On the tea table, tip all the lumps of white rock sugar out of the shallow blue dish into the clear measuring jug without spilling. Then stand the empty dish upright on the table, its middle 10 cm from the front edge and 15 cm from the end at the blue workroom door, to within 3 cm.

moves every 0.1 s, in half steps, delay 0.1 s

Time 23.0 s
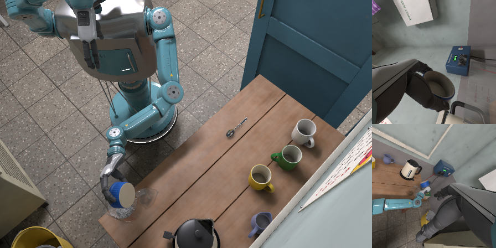C563 R426690412500600500499500400096t515488623i521606624m504606625e362675450 L436762317548532418541574553080t516500625i521405625m504405625e476769421

L555486537506496536500
L563488541504494536500
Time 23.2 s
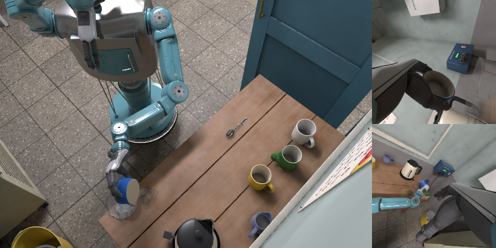C563 R426690412500600500499500400096t515488623i521606624m504606625e362674450 L441761320544540420530578555080t516500624i521405625m504405625e480771423

L568492546502490535500
L571494549503488533500e553518530
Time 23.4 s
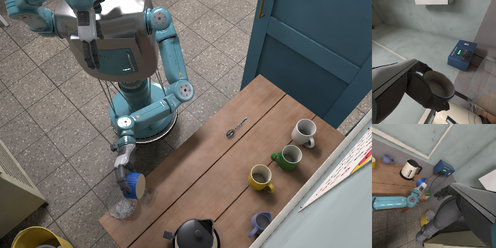C563 R426690412500600500499500400096t515488623i521606624m504606625e362674450 L448760325540547421518580557080t516500624i521405625m504405625e486773425

L575496551503488533500e554516532
L576498554503486533500e551516536
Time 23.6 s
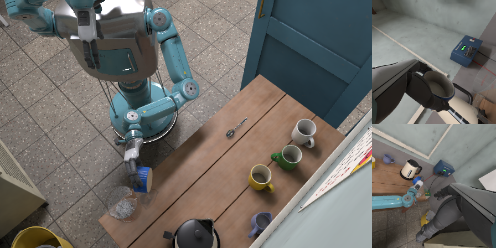C563 R426690412500600500499500400096t515488623i521606624m504606625e362674450 L455760330536553423506581558080t515500624i521405625m504405625e492775429

L578500556501486531500e551518540
L580502557500484529500e550516542
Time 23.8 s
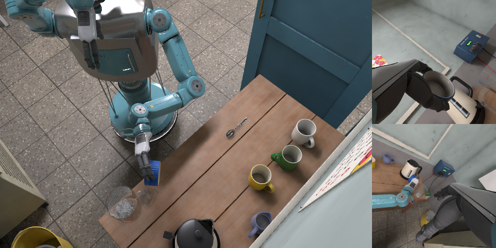C563 R426690412500600500499500400096t515488623i521606624m504606625e362674450 L463760336533558425493580559080t515500624i521405625m504405625e497777433

L581504559500484529500
L581506559500482529500
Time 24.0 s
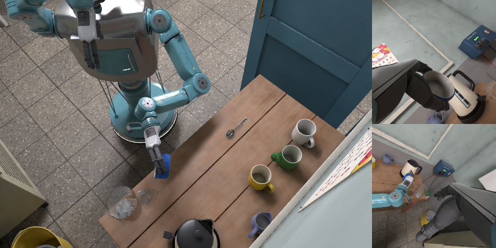C563 R426690412500600500499500400096t515488623i521606624m504606625e362675450 L471760342530561427481579558080t515500624i521405625m504405625e503779437

L581506561498482528500
L581508561496482528500
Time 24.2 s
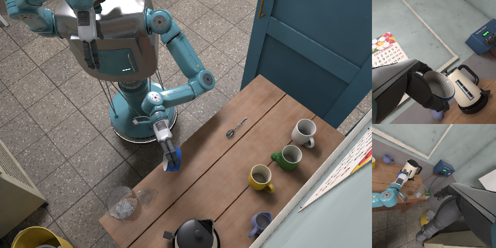C563 R426690412500600500499500400096t515488623i521606624m504606625e362675450 L480761349527564428469576557080t515500624i521405625m504405625e508780443

L581510561496482526500e548502560
L581512561496480526500e550496562
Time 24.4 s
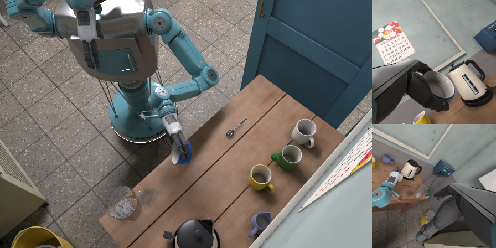C563 R426690412500600500499500400096t515488623i521606624m504606625e362675450 L488761356525566429458573553080t515500624i521405625m504405625e513781449

L580512563496480526500
L580514563494480525500
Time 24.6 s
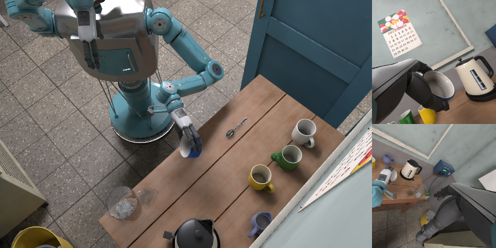C563 R426690412500600500499500400096t515488623i521606624m504606625e362674450 L497763362523567430447569549080t515500624i521405625m504405625e518781456

L580514563492480525500
L578516564493478523500
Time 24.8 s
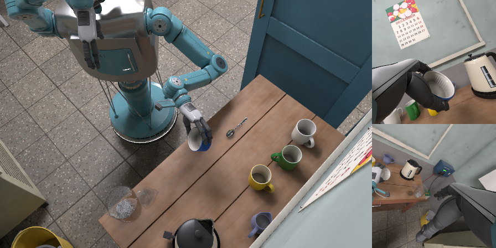C563 R426690412500600500499500400096t515488623i521606624m504606625e362674450 L505764369521568430437565544080t515500624i521405625m504405625e523780464

L578518564493478523500e529490580
L578520562491478523500
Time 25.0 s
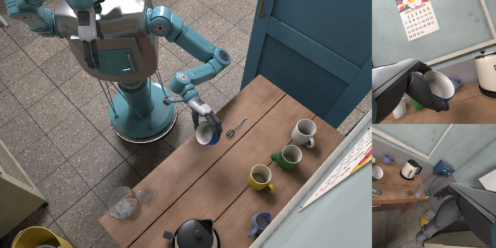C563 R426690412500600500499500400096t515488623i521606624m504606625e362674450 L513766376520568429429560537080t515500624i521405625m504405625e526780472

L576520564491478523500
L576522564489478524500
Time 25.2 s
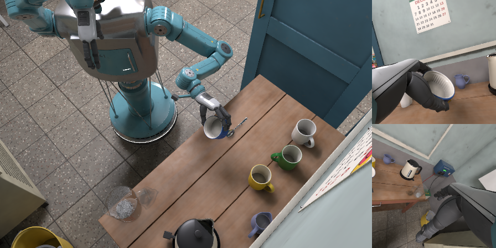C563 R426690412500600500499500400096t515488623i521606624m504606625e362674450 L521768383520567428422555529080t515500624i521405625m504405625e529779481

L576524564487478524500
L574526563487476522500
